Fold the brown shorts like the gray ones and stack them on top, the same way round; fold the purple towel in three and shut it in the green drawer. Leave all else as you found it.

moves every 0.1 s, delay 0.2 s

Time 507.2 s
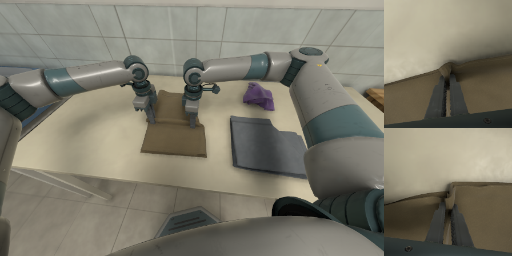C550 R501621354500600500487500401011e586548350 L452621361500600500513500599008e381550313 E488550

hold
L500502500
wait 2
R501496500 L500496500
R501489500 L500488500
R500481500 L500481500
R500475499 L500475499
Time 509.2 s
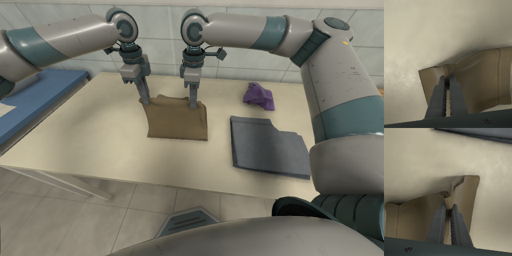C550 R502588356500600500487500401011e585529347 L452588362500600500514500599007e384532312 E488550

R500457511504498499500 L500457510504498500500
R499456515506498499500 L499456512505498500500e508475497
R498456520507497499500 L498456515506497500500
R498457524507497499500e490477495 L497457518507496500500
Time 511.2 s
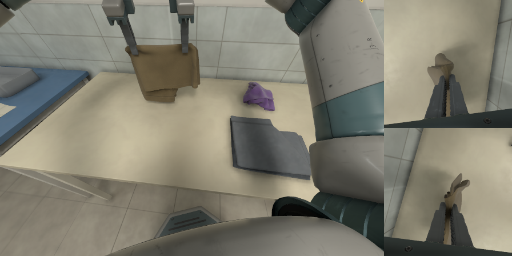C550 R492551400496596528513529405011e568510344 L442551394496596529488471595007e395513312 E488550

R489497527504496501500 L490498517504496500500
R489498524504496501500 L491498515504496501500
R493498516 L494498510503497501500
R496498508
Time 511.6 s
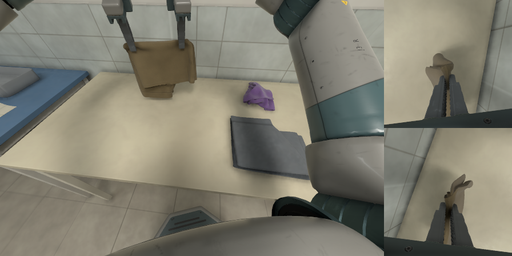C550 R488551409494595532518532407011e562511345 L439551400494595532483467593007e396514313 E488550

hold
R501498499501500500500
hold
R501499499
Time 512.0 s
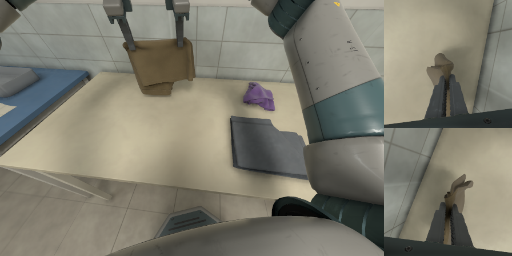C550 R487551412494594533519534408011e561512345 L438551402493594533482466592007e397514313 E488550

hold
hold
hold
hold
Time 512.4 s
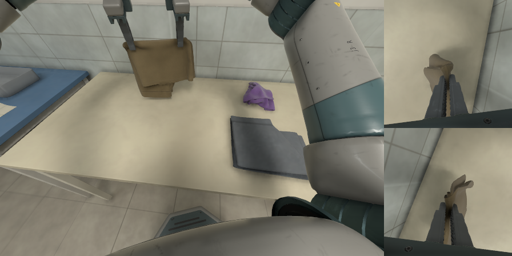C550 R487551412494594534519534408011e561512345 L438551402493594533482466592007e397514313 E488550

hold
R501498499
hold
hold
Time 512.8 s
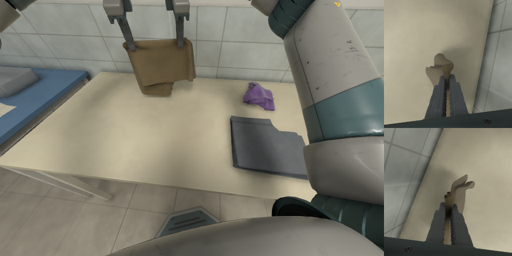C550 R487551412494594534519534408011e561512345 L438551402493594533482466592007e397514313 E488550

hold
hold
hold
B498497498
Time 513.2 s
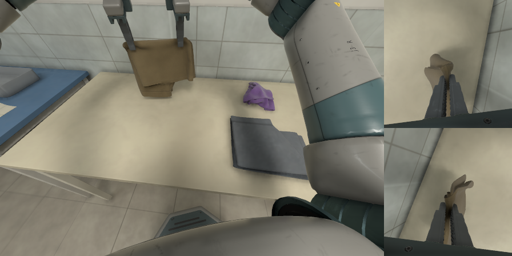C550 R487551412494594534519534408011e561512345 L438551402493594533482466592007e397514313 E488550

B492491492
B485482485
B477473477
B470464471
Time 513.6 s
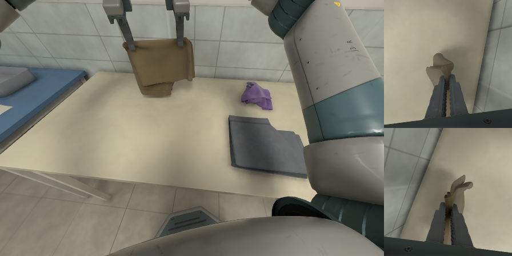C551 R488551412494594533519534408011e562512344 L439551402494594533481466592007e398514312 E488550

B463458465
B459453461
B456451458
B455450457
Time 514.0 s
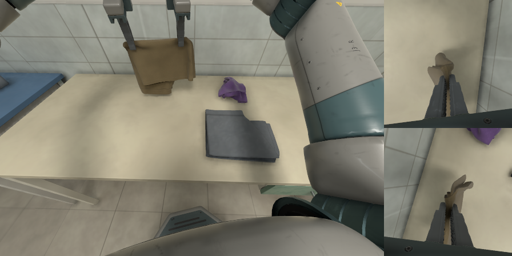C550 R488551412494594533519534408011e561512345 L439551401493594533482466592007e397514312 E488550

B455450457
B458452458
L499499499 B461455462
Le502499500 B466461467
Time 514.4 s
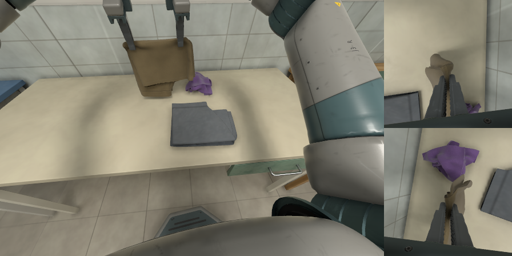C550 R487551412493594534519534408011e560512345 L438550402493594533482466592007e396514313 E488550

B472468473
B480476479
B487485487
hold
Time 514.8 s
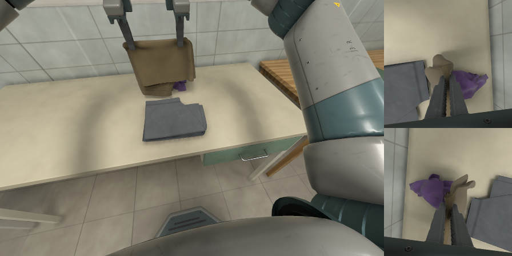C550 R487550412493594534519534408011e559512346 L438550402493594533482466592007e395513313 E488550

hold
hold
hold
hold
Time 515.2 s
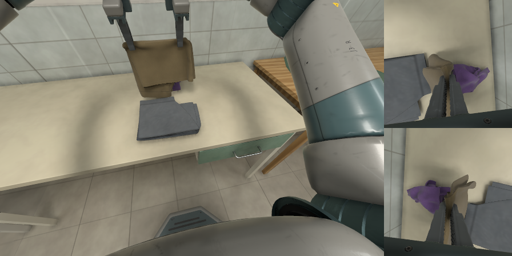C550 R487551412494594533519534408011e561512345 L438551402493594533481466592007e397513312 E488550

R503497497
hold
hold
hold
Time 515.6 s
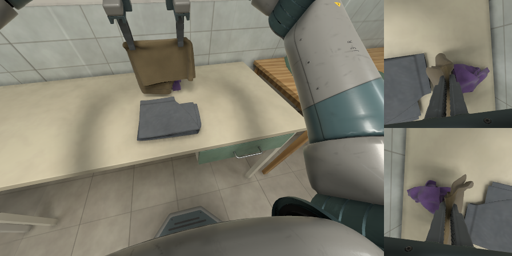C550 R487551412493594534519534408011e561512345 L438550402493594533482466592007e396513313 E488550

E504499
E520492
E540484
E551479
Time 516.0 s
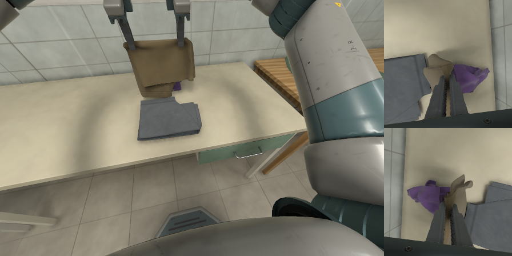C550 R491551412494594534517534408011e563512344 L441551403494594533483466593007e398513314 E489550

E542482
hold
hold
hold
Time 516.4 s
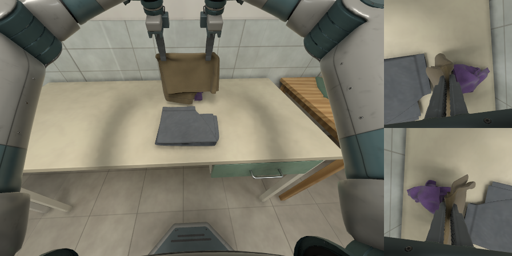C546 R524552409500594534500534406011e583513329 L474552410500594534500466594007e415515330 E500545

hold
hold
hold
hold
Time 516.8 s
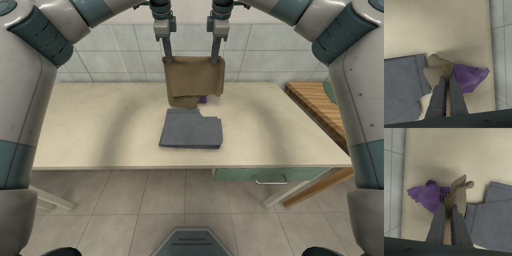C545 R525552409501594534499534406011e583513329 L475552410500594534501466594007e416515331 E500545

hold
hold
hold
hold
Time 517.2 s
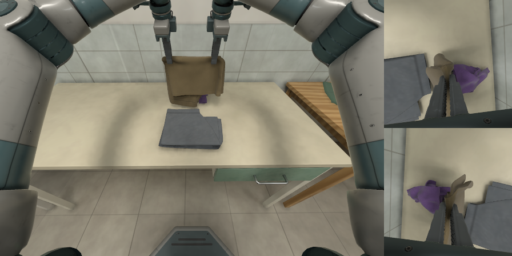C545 R525552409501594534499534406011e583513329 L475552410500594534501466594007e416515331 E500545

hold
hold
hold
hold
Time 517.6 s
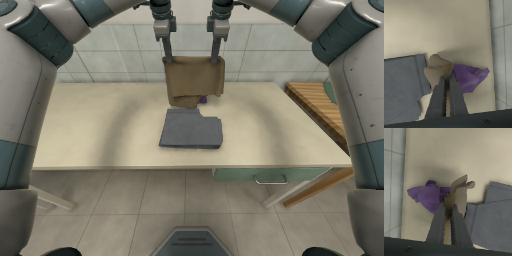C545 R525552409501594534499534406011e583513329 L475552410500594534501466594007e416515331 E500545

hold
hold
hold
hold
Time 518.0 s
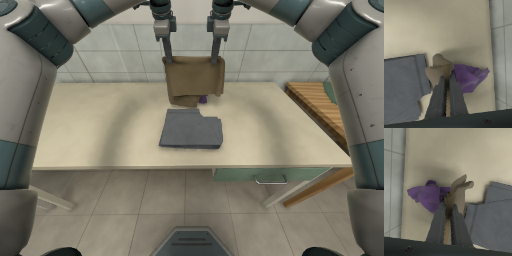C545 R525552409501594534499534406011e583513329 L475552410500594534501466594007e416515331 E500545

hold
hold
hold
hold
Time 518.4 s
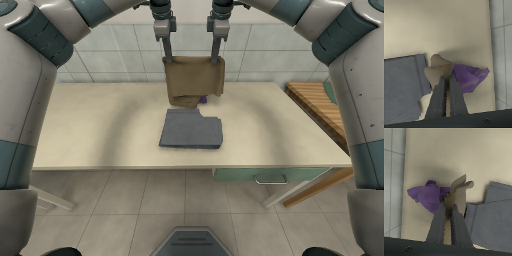C545 R525552409501594534499534406011e583513329 L475552410500594534501466594007e416515331 E500545

hold
hold
hold
hold
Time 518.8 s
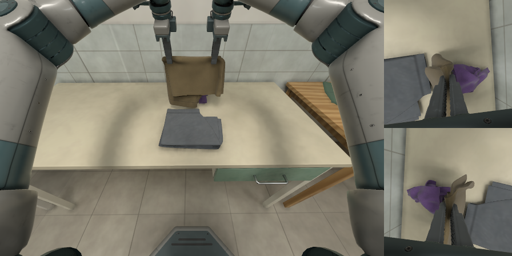C545 R525552409501594534499534406011e583513329 L475552410500594534501466594007e416515331 E500545

hold
hold
hold
hold
